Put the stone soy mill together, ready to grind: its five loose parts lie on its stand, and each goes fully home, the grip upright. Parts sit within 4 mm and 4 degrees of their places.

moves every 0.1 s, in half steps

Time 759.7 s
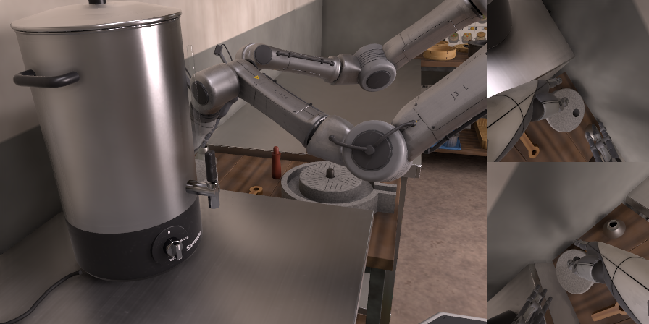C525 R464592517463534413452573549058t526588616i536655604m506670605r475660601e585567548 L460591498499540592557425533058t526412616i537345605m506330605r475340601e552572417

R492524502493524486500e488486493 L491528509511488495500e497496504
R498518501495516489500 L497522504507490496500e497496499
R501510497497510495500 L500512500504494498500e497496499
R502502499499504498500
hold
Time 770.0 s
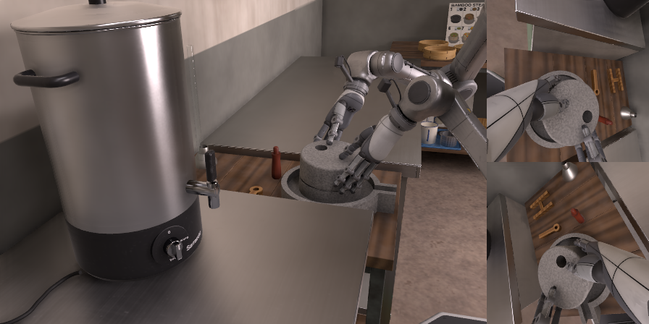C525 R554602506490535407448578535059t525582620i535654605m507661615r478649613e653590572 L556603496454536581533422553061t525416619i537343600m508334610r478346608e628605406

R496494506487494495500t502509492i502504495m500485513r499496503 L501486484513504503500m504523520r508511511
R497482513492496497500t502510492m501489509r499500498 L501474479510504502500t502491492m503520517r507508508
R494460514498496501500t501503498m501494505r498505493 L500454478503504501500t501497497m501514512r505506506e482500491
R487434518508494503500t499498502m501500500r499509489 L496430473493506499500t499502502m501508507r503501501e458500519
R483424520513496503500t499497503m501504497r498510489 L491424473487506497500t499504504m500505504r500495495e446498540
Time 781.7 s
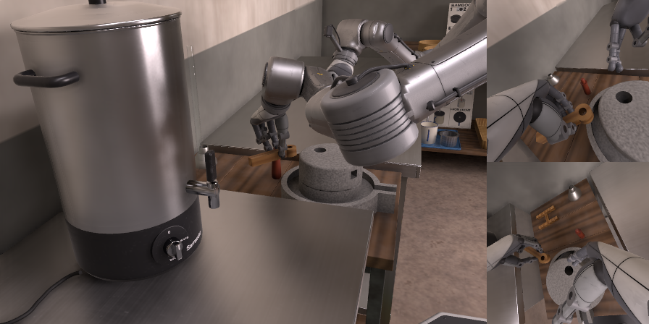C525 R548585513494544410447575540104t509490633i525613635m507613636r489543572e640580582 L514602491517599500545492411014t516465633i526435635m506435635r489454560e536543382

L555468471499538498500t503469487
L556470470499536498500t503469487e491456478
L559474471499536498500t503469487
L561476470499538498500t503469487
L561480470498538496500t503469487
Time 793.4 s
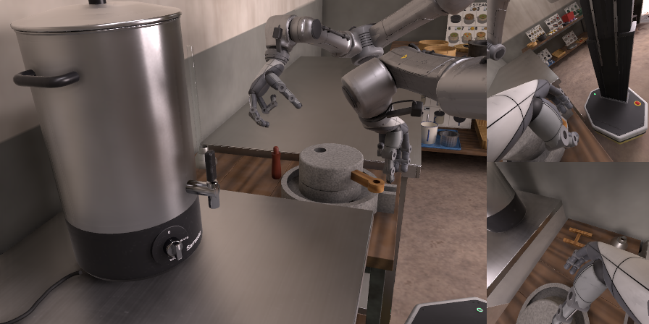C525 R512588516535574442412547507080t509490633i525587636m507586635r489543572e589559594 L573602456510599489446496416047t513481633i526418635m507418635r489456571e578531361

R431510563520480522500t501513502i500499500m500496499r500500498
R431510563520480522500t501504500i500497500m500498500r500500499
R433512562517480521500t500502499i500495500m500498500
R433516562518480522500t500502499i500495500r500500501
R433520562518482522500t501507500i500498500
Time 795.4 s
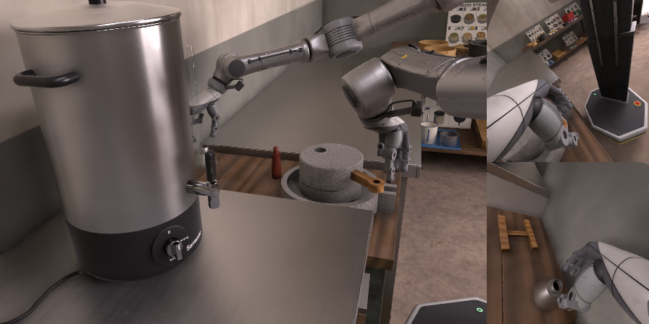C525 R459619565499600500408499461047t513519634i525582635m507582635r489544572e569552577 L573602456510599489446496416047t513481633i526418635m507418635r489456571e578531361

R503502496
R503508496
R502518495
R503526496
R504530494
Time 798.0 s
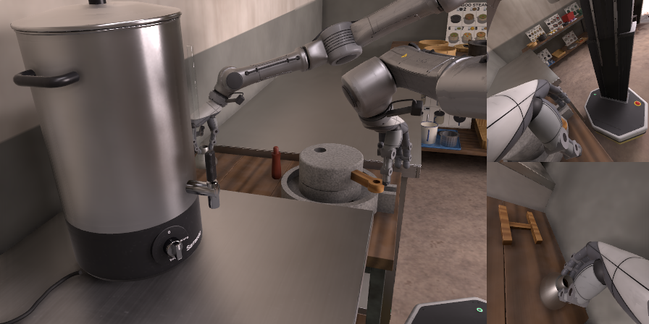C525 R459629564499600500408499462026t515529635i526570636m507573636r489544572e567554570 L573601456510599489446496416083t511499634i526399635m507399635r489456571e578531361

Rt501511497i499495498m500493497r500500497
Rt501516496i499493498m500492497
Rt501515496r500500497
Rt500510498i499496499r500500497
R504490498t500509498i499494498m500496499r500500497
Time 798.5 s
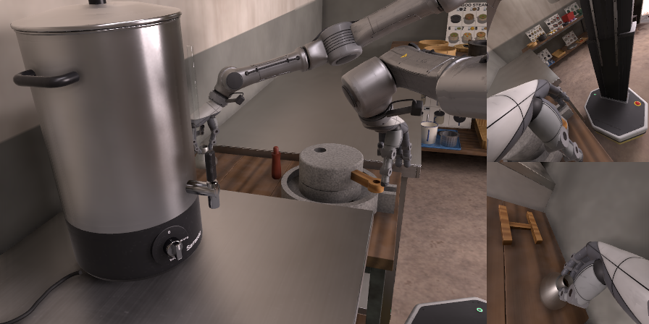C525 R459629564499600500408499462023t515530633i525569635m507570635r489544568e567554570 L573601456510599489446496416096t509505634i526392635m507393635r489456571e578531361

R505478497t500509498r500500497
R509460496494500501500t500510498r500501497 L501492497504496498500
R516448492487500502500t500510498i499495499r500501497 L501482497508492494500
R529442486479500502500t500511498r500501497 L496472497513486491500
R540442478469500500500t500513496i499494498m499495498r500501497e537498553 L492466497517482489500
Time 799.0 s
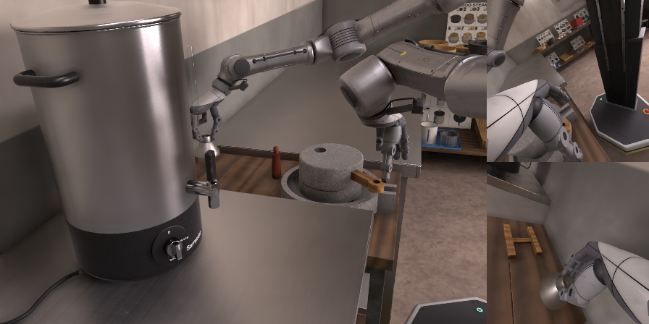C525 R462619562498600492408495462023t515530634i525569635m507570635r489545563e572554580 L572598456514599495451503413096t509505634i526393635m507393635r489456571e580531358

R548448470464500500500t500514496i499493498m499494498 L486462498520480486500
R552452465464502500500t500515496i499492498r500501498 L482462500522478485500
R556456464464502500500t500515496i499491498m500492498r500501499 L480464501522476485500
R556458465462500501500t500515496 L477466503521476483500
R556460464462500499500t500515496 L475468503521478483500
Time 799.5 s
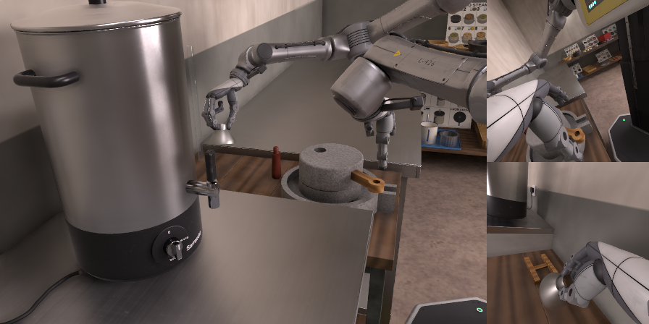C525 R477605551496590457407481467022t515530634i526568635m507570635r489546560e587558594 L567587458528594521475528407096t509505634i526393635m507393635r489456571e587533351

R555462462462502499500t500516496 L473470504520478486500
R557464461462502499500t500516496 L473472504520478486500
R557466461462500501500t500516496 L473472504522478485500
R557466461462500501500t500516495 L473474504522478485500
R557466458462500501500t500516495 L471474505522478485500e514522497
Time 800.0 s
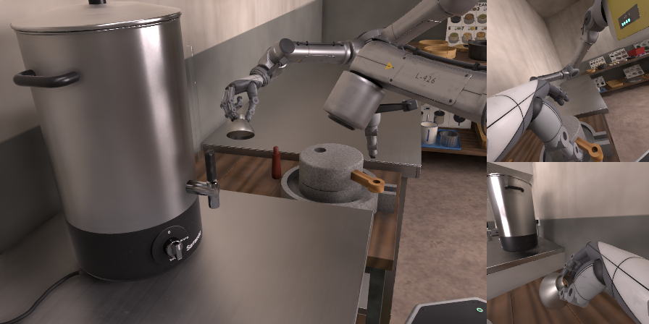C525 R490596541495573432407472476022t515530634i526568635m507570635r489546560e602565599 L560580460533584542497546411096t509505634i526393635m507393635r489456571e592538349

R557468458462500501500t500516495 L470474508522476485500
R557470458462502499500t500516496 L470478508522476485500
R557470458462502499500t500516496 L471478510522478485500
R557470456461500502500t500516496m500492497 L471478510522478485500
R557470456462500501500t500516496 L471480510520478486500
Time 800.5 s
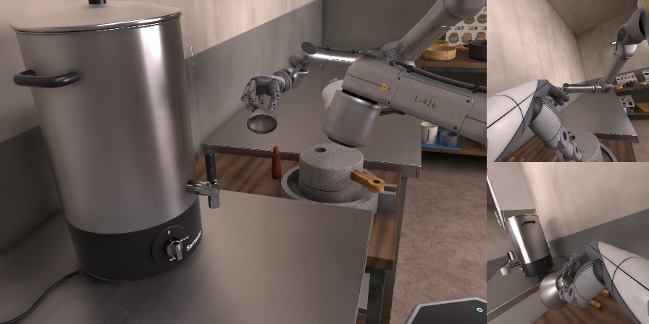C525 R507586528493543410407464490022t515530634i526568635m507570635r489546560e617575597 L550572464533567567525562426096t509505634i526393635m507393635r489456571e596545349

R557470456462500501500t500516496 L472480512521476488500
R556472455462500501500t500516495 L473480513522476487500
R557472454462502501500t500516495 L471482514522478485500
R556472455462502501500t500516495e549546451 L471482514522478485500
R555474453462500501500t500516496e548546443 L472484516522476485500e518550522
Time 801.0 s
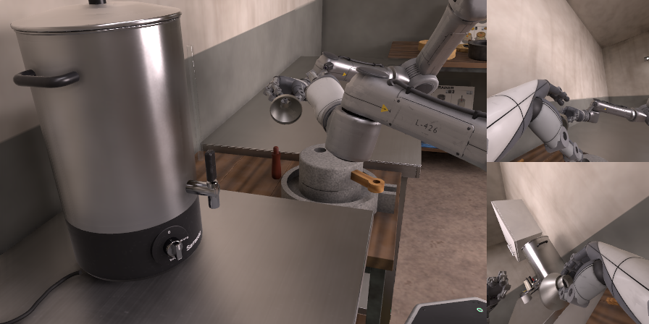C525 R522577515491511401407463504022t515530634i526568635m507570635r489546560e632587588 L541566469524548584549569447096t509505634i526393635m507393635r489456571e600554351

R556474450462500501500t500516496e547548432 L474486520522476485500
R553474449465500502500t500516496 L475488521521476488500
R548474449465500502500t500516495 L479490526521478488500e515548530
R543476452467500501500t500516495 L485494528520480486500e518554536
R531482463476500501500t499516495 L491496522515484490500e516540528
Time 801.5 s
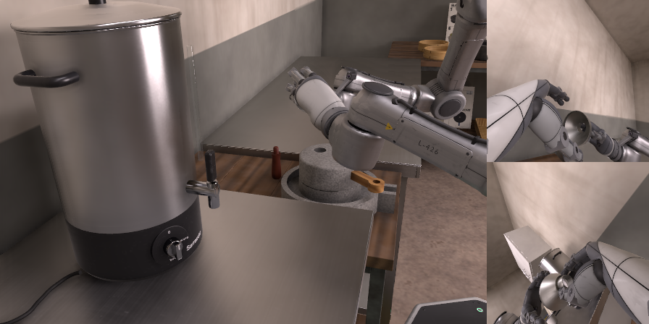C525 R533570503491481402408465516022t515530634i526568635m507569635r489546560e646599568 L534563475513530594565569469096t509505634i526393635m507393635r489456571e604567359

R519488475485500501500t499516496 L497500517509488496500e509524518
R510494488491500500500t499516496 Le505512511
Rt499516496
R502498499t499516495 L503498501500500500500
Rt499516495 L503498501
Rt499516495
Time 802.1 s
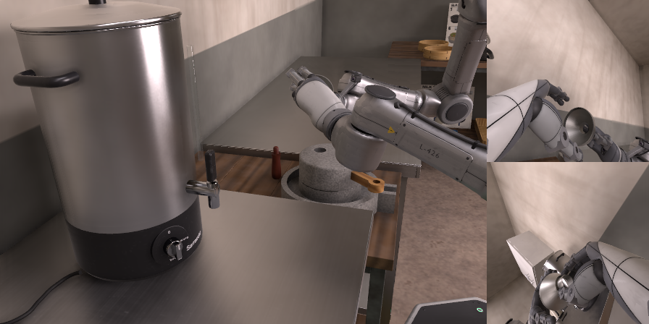C525 R536568499490474404408466518022t515530634i526568635m507569635r489546560e648601562 L533563477509526596568569475096t509505634i526393635m507393635r489456571e606570361

Rt499516496
R501500502t499516496
R501502502t499516496 L504496500
Rt499516496
Rt499516496
Rt499516495
Rt499516495
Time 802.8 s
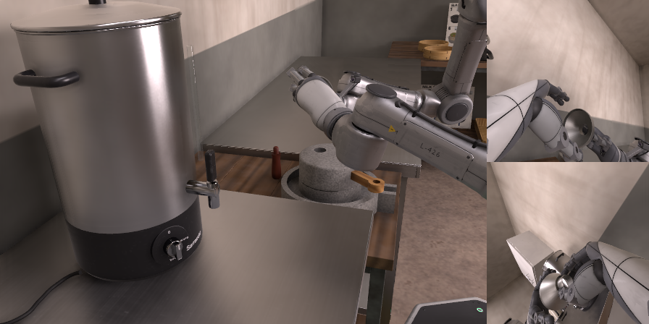C525 R535569500491474404408466518022t515530634i526568635m507569635r489546560e648601562 L534563477509526596568569475096t509505634i526393635m507393635r489456571e606570361

Rt499516495 L502500504
Rt499516496 L504502512502500499500
Rt499516496 L506506521504498500500
Rt499516496 L508510530504498500500
Rt499516496 L508510530504498500500
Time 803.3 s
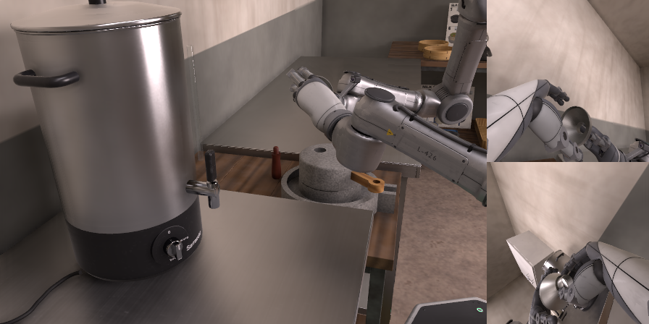C525 R535569500490474404408466518022t515530634i526568635m507569635r489546560e648601562 L534564482508524597569569477096t509505634i526393635m507393635r489456571e606573364

Rt499516496 L505506524504500500500
Rt499516495 L503502514503500501500
Rt499516495 L503500505
Rt499516495
Rt499515496
Rt499515496
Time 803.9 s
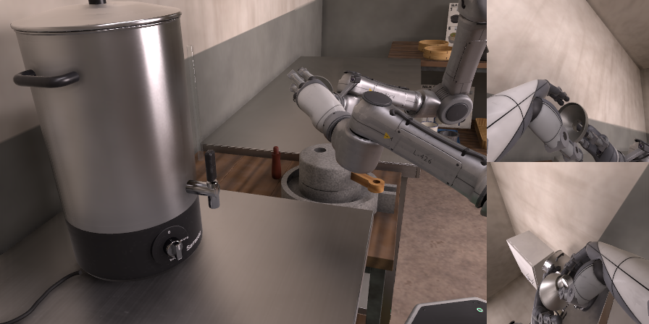C525 R535569500491474404408466518022t515530634i526568635m507569635r489546560e648601562 L534565485508522597568570479096t509505634i526393635m507393635r489456571e607576368

Rt499515496 L503498501t501496500i500504500m500504500
Rt499516496 Lt501493500i500507500m500507500
Rt499516496 L504498503t502490500i500510500m500510500
Rt498516496 Lt502490500i500510500m500511500
Rt498516496 Lt500497500i500501500m500502500
Rt498516496 L502498499t500489500i499504500m500505499r500500499
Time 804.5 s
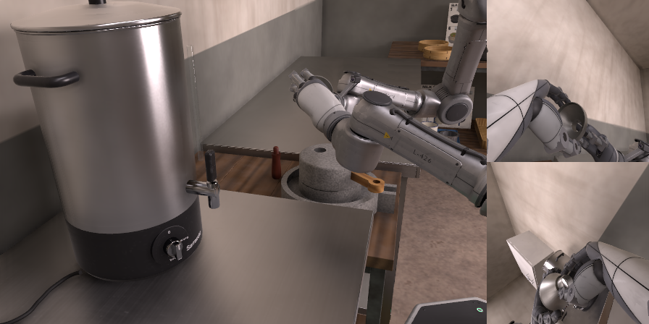C525 R535569500491474404408466518022t515530634i526568635m507569635r489546560e648601562 L535565486508522597568570479076t511495634i526404635m507403635r489456571e606576368

Rt498516495 Lt501480499i499508500m500509499r500500497
Rt498516495 Lt501476499i499512500m499512499
Rt498516495 Lt501477499r500500497
Rt499508498i499496498m500496498 Lt501475498i499513500m500514499r500500497
R503500501t500500501i500499500m500499500 L502498499t501475498r500500497
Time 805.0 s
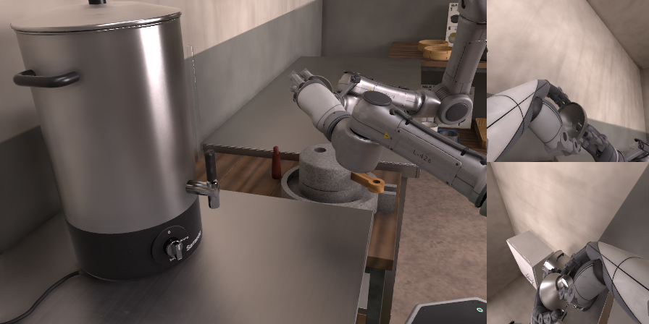C525 R535569500490474404408466518023t515530634i526568635m507570635r489546560e648601562 L535566486508522597568570479072t511493634i526405636m507404635r489456566e606576368

Rt500499500i500501500m500501500 Lt501475498i499512500r500500497
R503498501 Lt501475498r500499497
R503498501t500500499i500501500m500501500 Lt501475498r500499497
Rt500499500i500501500m500501500 Lt501475498r500499497
R503500505t499495500i500505500m500505500 L502496495t501475498r500499498
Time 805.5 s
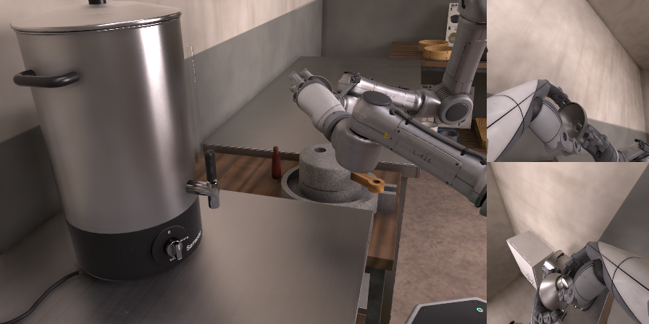C525 R535569500491474404408466518027t515528634i526570636m507572636r489546560e648601562 L535565486508522597568570479072t511493634i526405636m507404635r489455562e606576368

R504500512t499492500i500510500m500509500r500498505 L503496487t501475498
R503498521503500501500t499491500i500511500m500510500r500499506 L501492479498500501500t501475498r500499499
R504494527505500502500t499495500r500500507 L501484475494502501500t501475498
R502482530508500503500r500499506 L502478486487504504500t501475498
R501470529514500502500 L506476504478508509500t501475498
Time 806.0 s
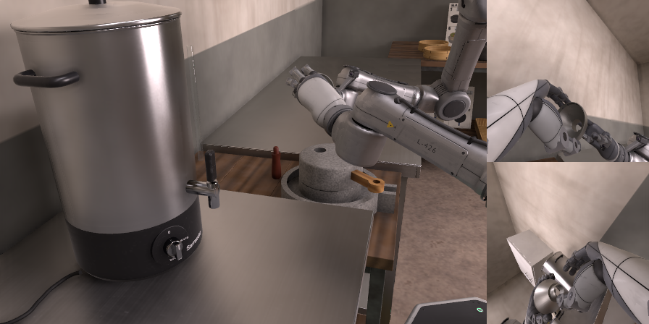C525 R536567507491479403408464517047t513519634i526582636m507582636r489544569e648599567 L535563481509529595566570472072t511493634i526405636m507404635r489454560e604570362

R498464532519502502500r500498503 L508482521471510510500t501475498
R496464538520502504500 L510492533470510511500t501475498
R496468542520502504500r500500501 L511502537468510512500t500475498
R496472542520502504500e485456574 L511508537468510512500t500475498
R495478545520502504500 L510512533468510512500t500475498
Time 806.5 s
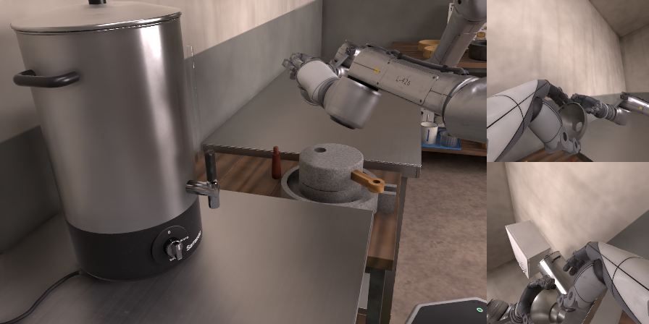C525 R534560517489498401409459510047t513519634i526582636m507583636r489543571e645588588 L537564490514556582556564447072t511493634i526405636m507404635r489454560e584539358

R494480547520502504500 L512514532465512511500t500475498
R494484547521502503500 L512516532465510511500t500475498
R494486547521502503500 L511520530466510512500t500475498
R494488547521502503500 L510522529466510512500t500475498
R495490545521502503500 L510522529466510512500t500475498
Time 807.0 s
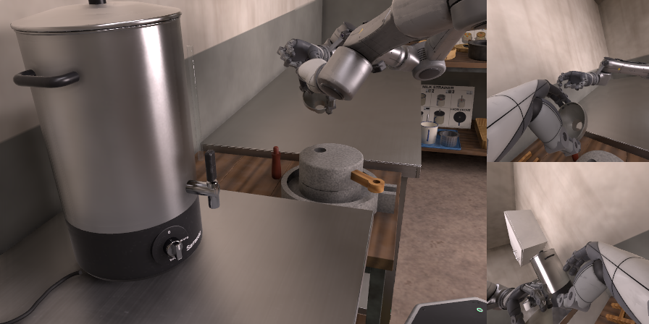C525 R532557531487518402411455503047t513519634i526582636m507583636r489543571e644577601 L539571498514579559543549424072t511493634i526405636m507404635r489454560e566503375

R495490545520502504500 L511522526465510511500t500475498
R494490547520502504500 L511524526465510511500t500475498
R495492545521502503500 L510526524466510512500t500475498
R495494545521502503500e495462529 L509528522466512512500t500475498
R494494546521502503500e494464528 L511530522468512512500t500475498
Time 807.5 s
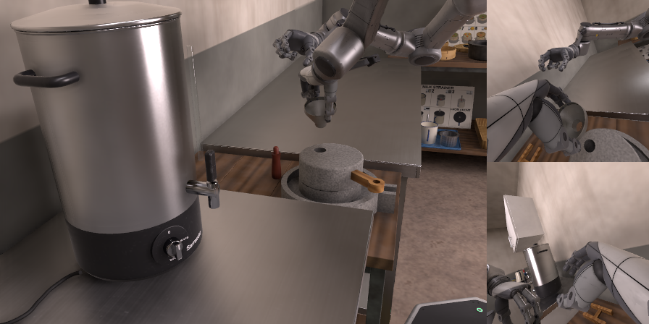C525 R529556545485536408412453496047t513519634i526582636m507583636r489543571e643567610 L541580505509595530530526408072t511493634i526405636m507404635r489454560e561477406

R494494543522502505500e494468523 L510532520468510512500t500475498
R494496543520502504500e495470521 L508532516466510512500t500475498e525450640
R496498542520502504500e495472518 L506530513468510512500t500475498e529464631
R497496535517502503500e495478513 L506526508473508509500t500475498e526482603
R498496523512502501500 L506518504481504507500t500475498e520494573
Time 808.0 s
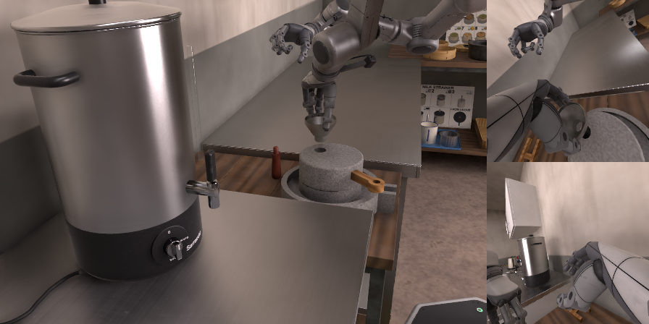C525 R528557556482550415413452490047t513519634i526582636m507583636r489543571e643559615 L542589507502600504521504402072t511493634i526405636m507404635r489454560e567466438

R498498510507500501500 L504510500489502505500t500475498e512498543
Lt500475498e505502520
Lt500475498
Lt500475498
Lt500475498
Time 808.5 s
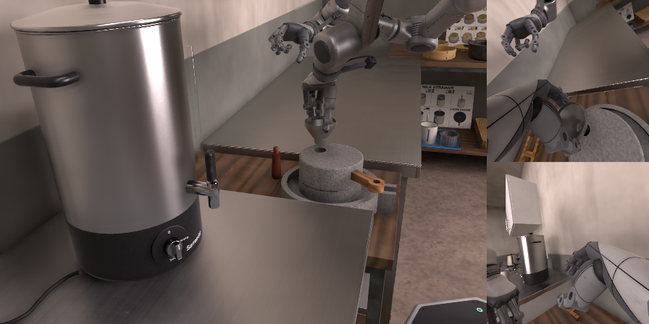C525 R527557558482553417413452488047t513519634i526582636m507583636r489543571e643558616 L542590507500600500520500402072t511493634i526405636m507404635r489454560e569465444

Lt500475498
Lt500475498
L502502499t500475498
L504506498t500475498
L504508498501500502500t500475498
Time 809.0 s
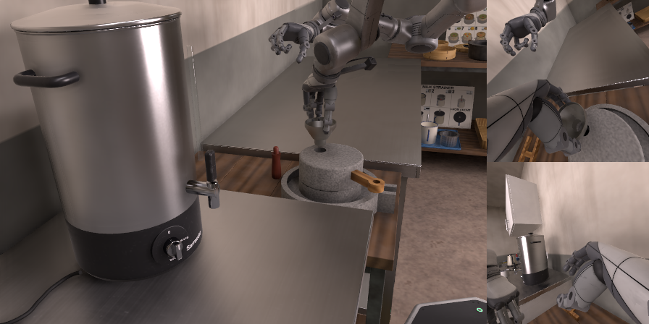C525 R527557558482553417413452488047t513519634i526582636m507583636r489543571e643558616 L542591507500600500520500402072t511493634i526405636m507404635r489454560e569466444

L504508498t500475498
L505508497503500501500t500475498
L505508497t500475498
L504508498t500475498
L504508498t500475498i498512500
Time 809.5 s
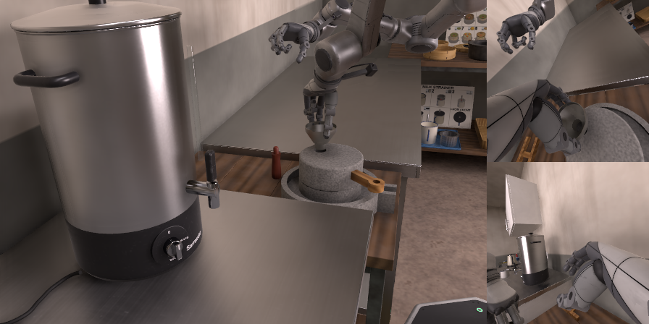C525 R527557558482553417413452488047t513519634i526582636m507583636r489543571e643558616 L542594507500600501520501402072t511493634i526405636m507404635r489454560e568468445

L502508499t500475498
L502508499t500475498
L501508497t499475498
L503508496t499475497m501513498
L504510498t499475497
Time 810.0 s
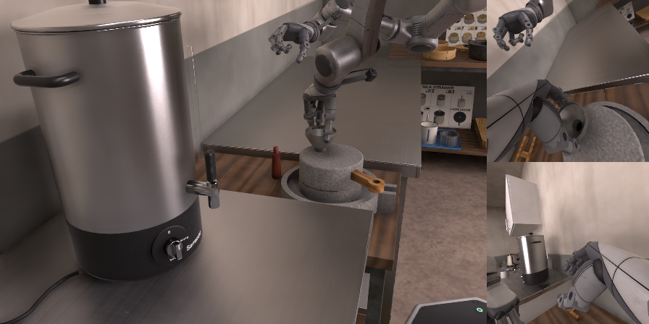C525 R527557558482553417413452488047t513519634i526582636m507583636r489543571e643558616 L542597507500600501520501402072t511493634i526405636m507404635r489454560e568470446

L502510499t499475498
L502508499t499475498
L504508498t499475498
L504508498t499475498
L504506498t499475498
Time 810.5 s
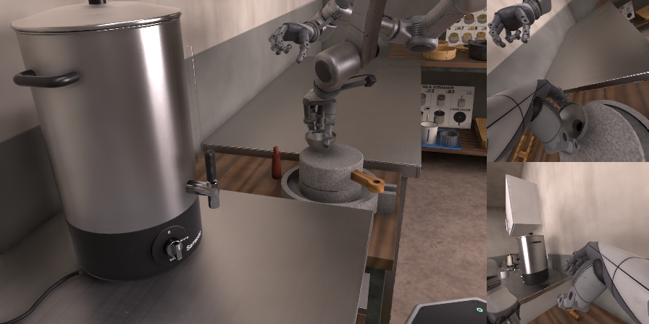C525 R527557558482553417413452488047t513519634i526582636m507583636r489543571e643558616 L542600507500600501520501402072t511494634i526406636m508404635r489454560e567473446

Lt499474498
Lt500474498
R502498499 Lt500474498
Lt500474498
Lt499481499i498509500m500509499
Lt500493500i499503500m500503500
Lt500501500i500499500m500499500
L503500496
Li500499500m500499500
Lt500501500i500499500
L502496499t500503500i500497500m500497500
L502488499t499507500i500493500m500493500r500501503
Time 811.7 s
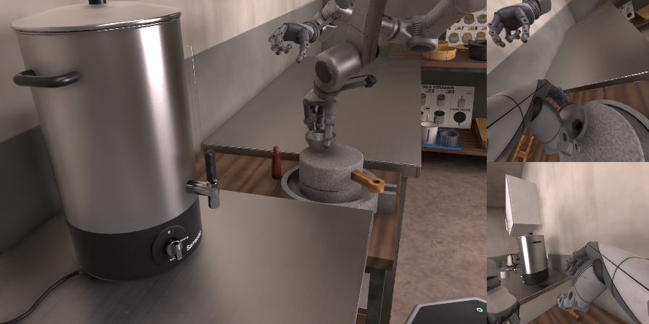C525 R527557558482553417413452488047t513519634i526582636m507583636r489543571e643558616 L542600507500600501520501402078t511497634i526403636m507402635r489454560e567473446

L504474498t499508500i500490500m500490500r500502506
L504458498t499509500i499493500m500490500r500503507
L504448498i499494500m499494500r500502507
L502452499
L504468498r500500503
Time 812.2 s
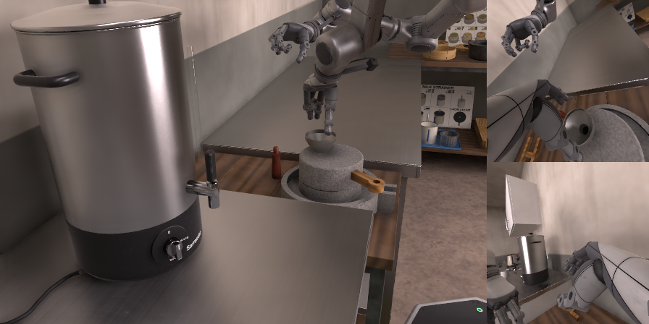C525 R527557558482553417413452488047t513519634i526582636m507583636r489543571e643558616 L542590507499600501520501402101t509508634i526390636m507390635r489457569e570464444

L502484499
hold
Lr500500501
hold
hold
hold
